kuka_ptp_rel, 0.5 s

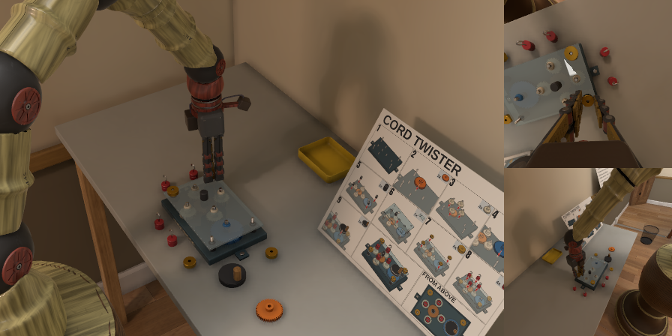R joints -32 23 34 84 0 38 -135, 536 319 70, 1 0 -100, 22 97 1, 24. Torso joints 247. Base. Camera 42 -740 1034, 38 67 -64, 87 -50 -1

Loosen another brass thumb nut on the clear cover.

PTP_REL {A1 0.27, A2 0.11, A3 -0.06, A4 -0.14, A5 0.61, A6 0.24, A7 -25.19}
GRIP(39.1)
